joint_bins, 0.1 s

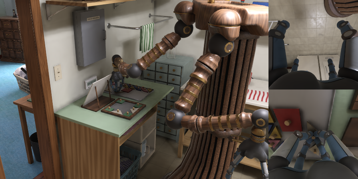R joints 1 48 87 86 -48 -90 -88, 475 -699 34, 0 0 -100, 100 3 0, 9, tips 0 -14 179, 15 0 179, 1 15 179, -14 0 179. L joints 10 38 103 130 -41 -113 -45, 80 622 137, 0 0 -100, 0 -100 0, 195, tips 0 110 179, 110 0 179, 0 -110 179, -110 0 179. Torso joints 564. Base. Camera 823 1430 959, -21 -89 -39, -97 23 1

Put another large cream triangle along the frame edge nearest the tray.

128 129 127 131 127 125 127 0 128 128 128 128 128 128 128 128 128 128 128 128 128 128 128 128 128 128 128 255 128 128 128 128 128 128 128 128 128 128 128 128 128 128 128 128
